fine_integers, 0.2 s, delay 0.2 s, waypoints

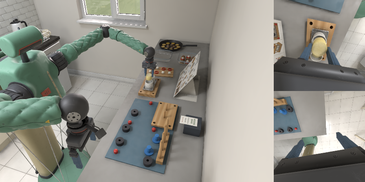R 653 -487 1312, 0 0 -100, 0 -100 0, 110. L 727 502 1031, 0 0 -100, -99 13 0, 49. Base. Camera 935 -865 1900, -18 78 -60, 98 21 -3
65263,-48687,131212,-31411,-10,26,11000,72716,50224,103104,20692,-23556,16,4862,0,0,0

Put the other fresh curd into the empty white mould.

65276,-48696,131222,-31409,-7,14,11000,72685,50953,101589,20747,-23614,10,4801,-6,-45,-1
